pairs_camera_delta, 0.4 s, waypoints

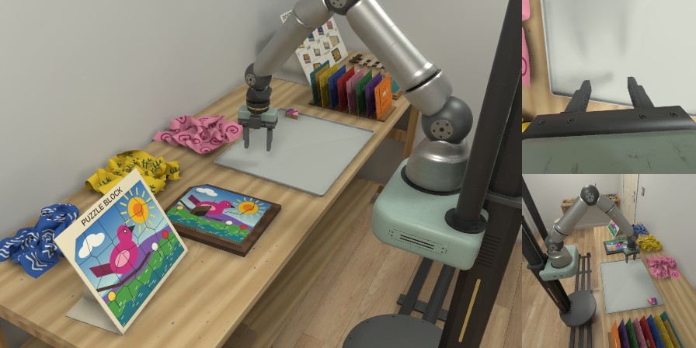R -10 -88 1615, -1 85 53, 97 13 -19, 58. Base. Camera 1651, 1 -85 -53

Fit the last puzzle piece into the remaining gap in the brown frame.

position x=+49 y=-72 z=+114 rotation rx=-0.3 ry=-4.0 rz=-2.5
